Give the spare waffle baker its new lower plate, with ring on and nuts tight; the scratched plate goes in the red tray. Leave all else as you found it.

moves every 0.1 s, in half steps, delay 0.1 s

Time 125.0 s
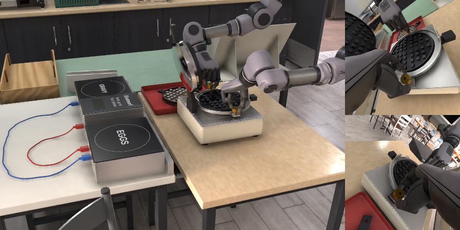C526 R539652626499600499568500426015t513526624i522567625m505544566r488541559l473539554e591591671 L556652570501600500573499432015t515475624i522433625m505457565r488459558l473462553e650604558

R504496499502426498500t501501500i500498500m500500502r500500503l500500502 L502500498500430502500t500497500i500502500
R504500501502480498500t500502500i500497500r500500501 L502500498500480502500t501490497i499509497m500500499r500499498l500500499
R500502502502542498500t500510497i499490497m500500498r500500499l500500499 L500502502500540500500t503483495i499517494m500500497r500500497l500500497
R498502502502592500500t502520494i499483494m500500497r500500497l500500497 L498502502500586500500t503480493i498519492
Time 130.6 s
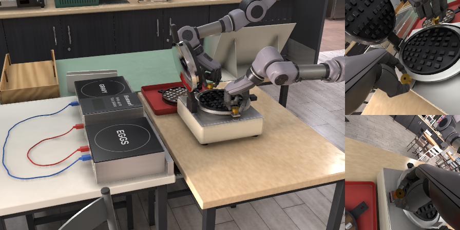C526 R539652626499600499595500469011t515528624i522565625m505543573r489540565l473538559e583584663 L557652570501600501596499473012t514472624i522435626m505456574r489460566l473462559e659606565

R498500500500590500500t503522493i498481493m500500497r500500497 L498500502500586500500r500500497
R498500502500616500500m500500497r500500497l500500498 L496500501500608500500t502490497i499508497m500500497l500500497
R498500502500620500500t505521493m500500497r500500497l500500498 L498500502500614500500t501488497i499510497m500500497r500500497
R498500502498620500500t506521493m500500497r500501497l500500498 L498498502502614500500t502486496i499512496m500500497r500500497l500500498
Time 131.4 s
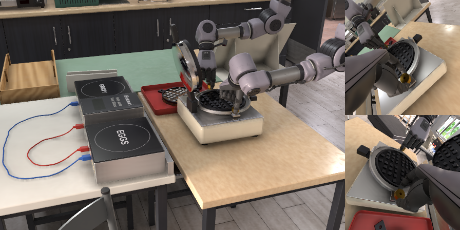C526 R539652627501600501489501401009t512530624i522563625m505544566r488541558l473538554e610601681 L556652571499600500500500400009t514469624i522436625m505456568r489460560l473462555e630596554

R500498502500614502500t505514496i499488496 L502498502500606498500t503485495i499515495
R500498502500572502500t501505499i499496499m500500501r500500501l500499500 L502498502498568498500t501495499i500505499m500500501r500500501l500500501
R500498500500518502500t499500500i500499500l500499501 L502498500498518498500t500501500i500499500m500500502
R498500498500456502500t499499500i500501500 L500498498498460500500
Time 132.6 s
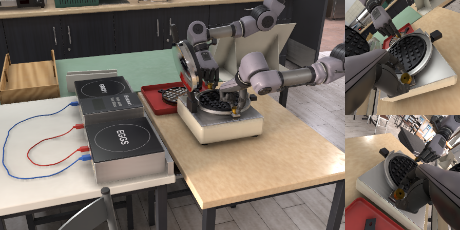C526 R539652627499600500550501414015t513525624i522567626m505544566r488541558l473538554e596595674 L556652570501600500557499418014t514473624i522432625m505456567r489460559l473462555e645602556

R504498499502388498500t502508499i499492498m500500504r500500504l500500503 L502498498502396502500t502489498i499510498m500500503r500500503l500500502
R502498498502428498500t502516496i499485495m500500497r500500498l500500498 L502498498502434502500t501501500i500502500m500500502r500500502l500500501
R502498498502480498500t502521494i498480493m500500497 L500498500500480502500t501498500i500502500
R500500502502542498500m500500497r500500497 L497498504500540502500t502491497i499509497m500500499r500500499l500500499
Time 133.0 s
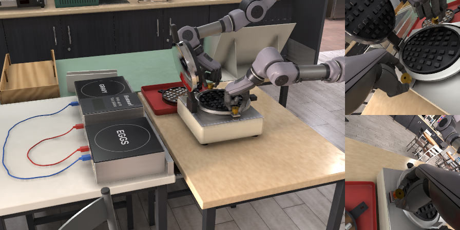C526 R539652626500600499595500470010t515529624i522564625m505544572r489540564l473538558e583583663 L557652569500600501596500473011t514471624i522434625m505456573r489460565l473463559e659606565

R498500502500590500500t502520494i498481493m500500497r500500497l500500498 L497500504500586500500t503482494i499516494m500500497r500500497l500500497
R497500504500614500500t505520494m500500497l500500498 L498500502500606500500t503484495i499514495
R497500504500620500500m500500497r500500497l500500498 L497498504500612500500t502483495i499515495m500500497r500500497l500500498
R499500504500620500500m500500497r500501497l500501498 L497498504502612500500t502482494i498517494m500500497r500500497l500500498
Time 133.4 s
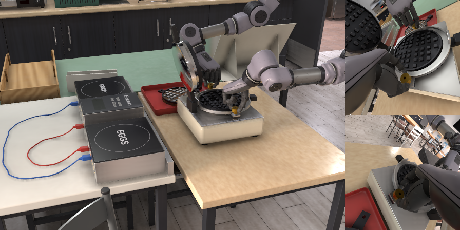C526 R539652626500600500568500426009t511530624i522563625m505544568r489540561l473538555e591591671 L556652570501600500572499431009t515470624i522435625m505456571r489460563l473463557e650604558

R499500504498618500500 L499498504502612500500t502481494m500500497l500500498
R501500504498622500500t507520494m500500497r500501497l500501498 L499498504500614500500t503481494i499518494m500500497r500500497l500500498
R503500505498622500500 L501498504500614500500m500500497l500499498
R503500505500622502500 L502498502500614498500m500500497r500499497l500499498
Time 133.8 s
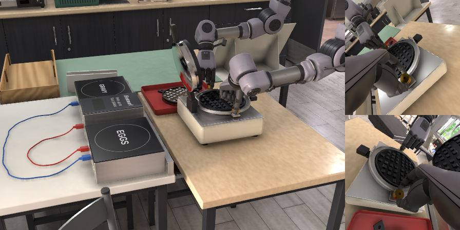C526 R538652627501600501490501401009t512530624i522563625m505544565r488541558l473539553e610601681 L556652571499600500501500400008t513469623i522435625m505456568r489460560l473463554e630596554

R504498503500612502500m500501498r500501499l500501498 L504498503500606498500
R504498501498574502500 L504496503498570498500m500500497r500499498l500499498
R502498498498528502500 L502498500
Rt507518494r500501500 L502498500498504500500t504483495i499515495m500499498r500499499l500499499
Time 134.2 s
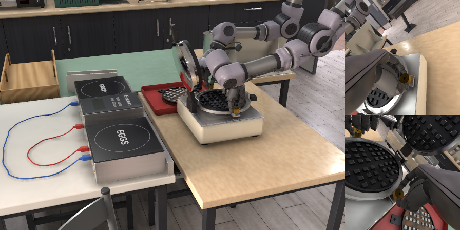C526 R539652628500600500426500433009t512530624i522563625m505544563r488542556l472540551e626606682 L556652571500600501437501423008t513469624i522436625m505456565r488459557l473462552e614585556

Lt504481494i499517494l500499499
Rt508518494i499483493 Lt504480493r500499499
Rt506513496i499487495 L500498498t503484495i499513495
Rt502505499i500496499 Lt501495499i500504499
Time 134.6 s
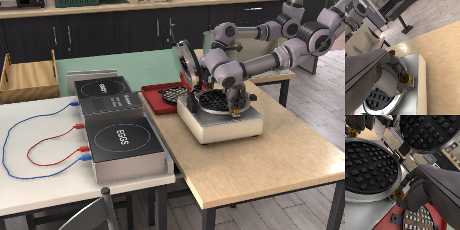C526 R539652628500600500424500435009t513530624i522563625m505545562r488543556l472540551e627606682 L556652571500600500435500424009t513470624i522436625m505455563r488458556l472460551e613585557

R501498496500492500500t499500500i500500501 L498498498500490500500t500501500i500499500r500501501l500501501
R501500494500452500500t499500500i500501500 L498498498500454500500
R499500494502408500500t500499500 L496500497500414500500t500501500
R499500496500388500500i500501499 L499500496500394500500t500501500i500500499
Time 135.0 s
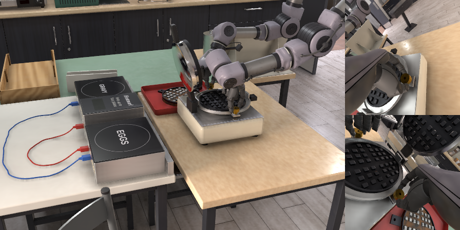C526 R539652627500600500434500425012t512528624i522565626m505545562r488543556l472540551e624605682 L556652571500600500446500416012t513471624i522433625m505455563r488459557l472461551e616587556

R497500495500380500500t500498500i500502500 L499502494500384500500t501502500i500499500
R499500496500380500500 L501500496500386500500
R499498496500380500500 L501500496500388500500
R501498496500380498500t501499500m500499503r500499502l500499502 L501500496500388500500
